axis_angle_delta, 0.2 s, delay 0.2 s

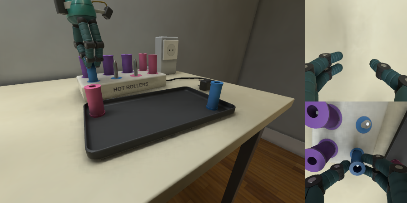R 569 -107 900, 0 -1 -100, -97 -25 1, 17, tips 0 -18 146, 12 17 147, -12 16 146. L 454 269 950, 0 -2 -100, 100 0 0, 46, tips 0 32 146, 12 -31 147, -12 -31 147. Base. Head -33 24. Camera 173 -50 943, 77 -50 -41, -55 -84 0

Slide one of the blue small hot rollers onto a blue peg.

right position: 0.0 0.0 -0.1; gripper: 2.7; thumb: 0.0 -0.6 0.0; index: 0.0 0.6 0.0; middle: 0.0 0.6 0.0
left position: 0.0 0.0 0.0; gripper: 4.6; thumb: 0.0 0.0 0.0; index: 0.0 0.0 0.0; middle: 0.0 0.0 0.0
base: 0.0 0.0 0.0
